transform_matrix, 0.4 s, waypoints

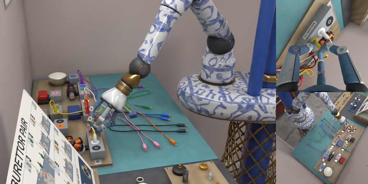R 538 397 906, 60 36 -71, 62 35 70, 11, tips 0 -25 147, 8 -1 140, -7 -1 140. Base. Camera 351 1390 1476, 4 -91 -41, -100 -4 1
matrix: -0.504 0.616 0.605 0.538 0.864 0.354 0.359 0.397 0.007 0.703 -0.711 0.906; gripper: 0.011; thumb: 0.000 -0.025 0.147; index: 0.008 -0.001 0.140; middle: -0.007 -0.001 0.140
base: 0.000 0.000 0.000

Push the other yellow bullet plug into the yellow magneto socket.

matrix: -0.505 0.620 0.601 0.537 0.863 0.357 0.357 0.396 0.007 0.699 -0.715 0.896; gripper: 0.016; index: -0.010 -0.003 0.128; middle: 0.011 -0.003 0.128
